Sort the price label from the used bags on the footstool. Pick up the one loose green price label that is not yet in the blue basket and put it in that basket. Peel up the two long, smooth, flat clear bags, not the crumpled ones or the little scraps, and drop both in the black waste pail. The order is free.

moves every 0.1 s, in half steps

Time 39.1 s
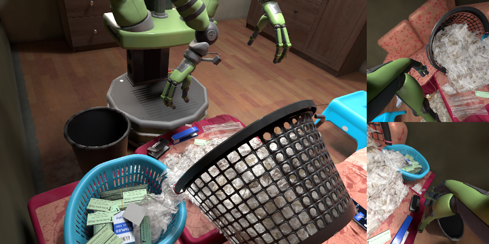C540 R512636438504600501419504442049t515509646i523573644m506573644e466510463 L579589460500600500450500587118t515527641i523390644m506390644e571478562

R574546499502550498500
R574546499502550500500
R574544499502550500500
R576544499500550498500
R572542499500548498500
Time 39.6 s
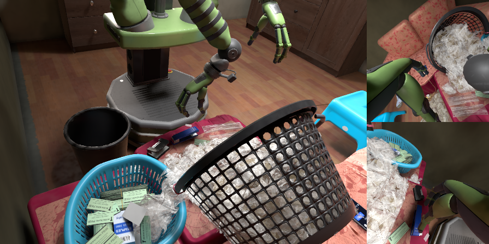C540 R527645438505600501404505473049t515509646i523573644m506573644e480525460 L579589460500600500450500587118t515527641i523390644m506390644e571478562

R568542500500546498500
R558536501502538498500
R544528500500530498500
R528516499500520500500
hold
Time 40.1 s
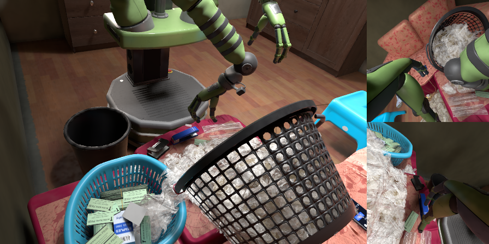C540 R538652438506600500400506498049t515509646i523573644m506573644e490537459 L579589460500600500450500587118t515527641i523390644m506390644e571478562

hold
hold
hold
hold
hold
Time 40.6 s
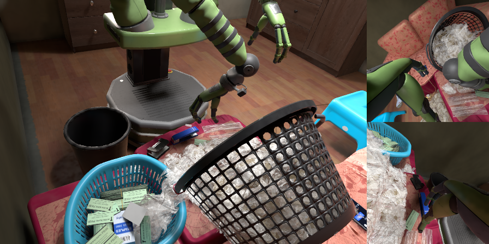C540 R539653437505600500400505500049t515509646i523573644m506573644e490538459 L579589460500600500450500587118t515527641i523390644m506390644e571478562

hold
R500496502
hold
hold
R500524498500504500500t500505500i500495500m500495500
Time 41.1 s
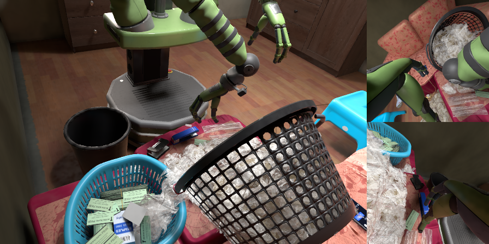C540 R539652438505600500400505500049t515509646i523573644m506573644e490538459 L579589460500600500450500587118t515527641i523390644m506390644e571478562

R500550496500506500500
R499582492500510500500t500505500i500495500m500495500
R499594492500512498500t500503501m500499500
R499598494500510498500t500512501i499492498m500496499
R500594496500508498500t500503501i500499500m500499500
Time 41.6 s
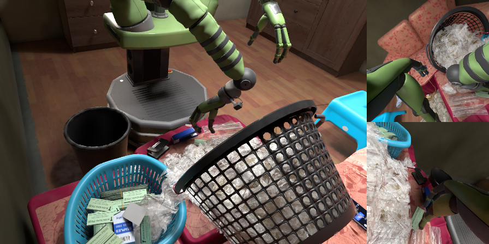C540 R539667436506600500400506506034t515517647i523566643m506567644e493549458 L579589460500600500450500587118t515527641i523390644m506390644e571478562

R500582498t500509500i499495499m500496499
R500570498t500495499i501503501m500500501
R500552500
R498538500
R498522502m500501500
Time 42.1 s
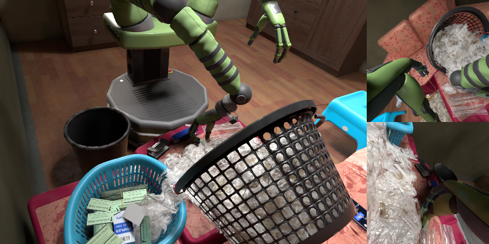C540 R539679436506600500401506508031t515519647i523565643m506565644e495559458 L579589460500600500450500587118t515527641i523390644m506390644e571478562

Rt500497500i500501501
R500522502t500496500
hold
Rt500495500i500502502
Ri501503502m501502501
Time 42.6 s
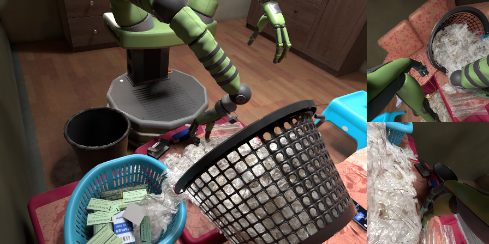C540 R539679436506600499401506508031t514518647i523564643m506565643e495559458 L579589460500600500450500587118t515527641i523390644m506390644e571478561

R500520502t501504500i501497501m500496501
R502516504i501497501
R504514502i500500501m500495500
R506514501t501507500i500497499m500498499
R506514501500500498500t501522500i499489496m500494497
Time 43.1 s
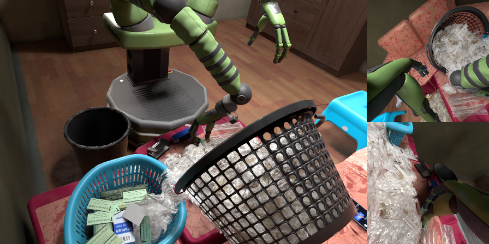C540 R539679435506600499401506508027t514520646i523562643m506563644e496560458 L579589460500600500450500587118t515527641i523390644m506390644e571478561

R504514504t503536497i498480492m499489495
R500512504t503540495i497479492m499487496
R496514504t504539494i498485494m500490497
Rt504536494i498487496m500491499
R496514504t504536493i498486496m500492499
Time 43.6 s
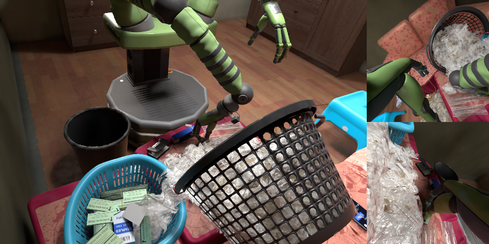C540 R541679435508600499401508508000t514534646i522548639m506550640e496560458 L579589460500600500450500587118t515527641i523390644m506390644e571478561

Rt504536493i498485495
R498514504t504537492m500492497
Ri497485494
R498514502t504538492m500492497
R498512502500498500500
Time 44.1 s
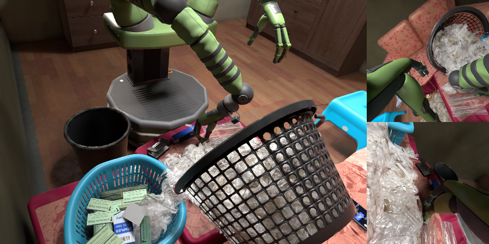C540 R541679435507600499401507509000t513534646i522546640m506548641e496560459 L579589460500600500450500587118t515527641i523390644m506390644e571478561

Ri497484493
R496510504m499493497
R496508504
R496506504502500500500
R499504506
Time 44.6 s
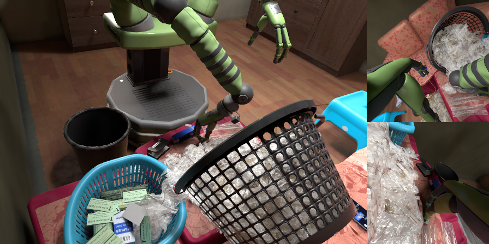C540 R541679435507600499401507508000t512535646i520546640m506547641e496560459 L579589460500600500450500587118t515527641i523390644m506390644e571478562

hold
R499502506
hold
hold
hold
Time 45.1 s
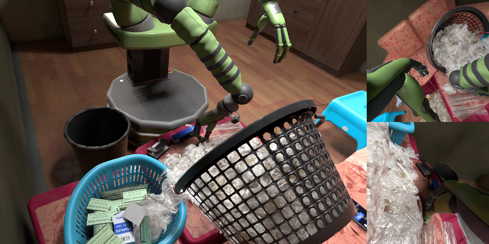C540 R541679435508600499401508508000t512535646i520547640m506547641e496560458 L579589460500600500450500587118t515527641i523390644m506390644e571478562

R498488504
R498470504
R498444504
R496422498
R485404489
